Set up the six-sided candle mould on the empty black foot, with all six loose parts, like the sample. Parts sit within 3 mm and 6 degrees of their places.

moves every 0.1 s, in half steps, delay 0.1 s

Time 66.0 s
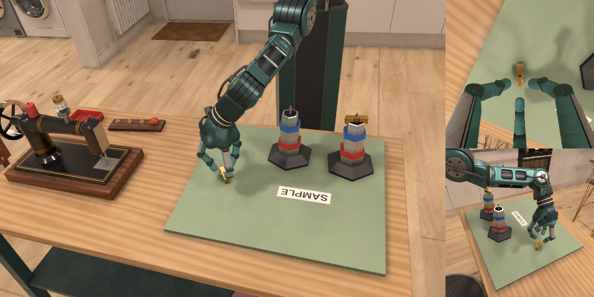C540 R482664426500600500597500476036t500474652i523513652m477513652e534587475

R502532500500498500500
R500528500
R500518498
R500510500
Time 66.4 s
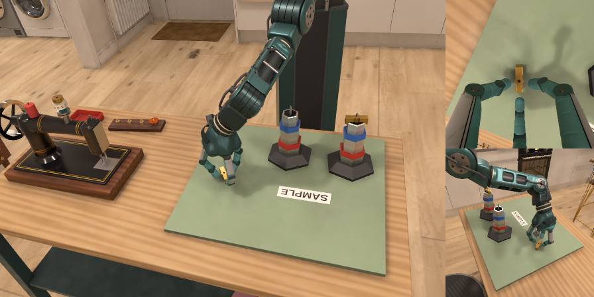C540 R482670426500600500597500477036t500474652i523513652m477513652e532584472

hold
hold
hold
Rt500505500i496498500m504498500
hold
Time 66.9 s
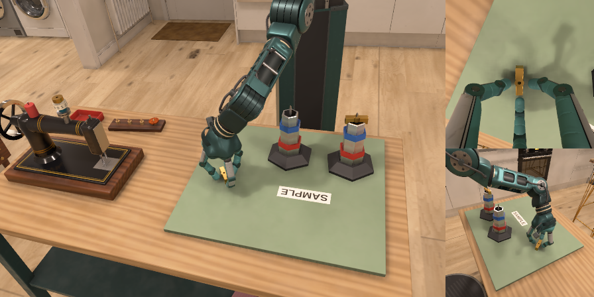C540 R482671426500600500597500477036t500474652i523513652m477513652e532584472

Rt500505500i496498500m504498500
Rt500505500i496498500m504497500
Rt500505500i496498500m504498500
Rt500505500i496498500m504497500
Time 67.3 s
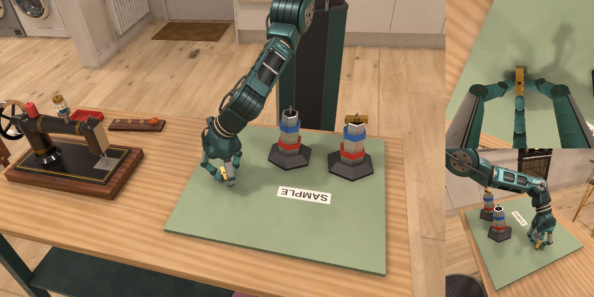C540 R482671426500600500597500477024t500481653i518510652m482510653e532584472

Rt500505500i496498500m505497500
Rt500505500i496498500
Rt500505500i496498500m505497500
Rt500502499i497499499m503498499
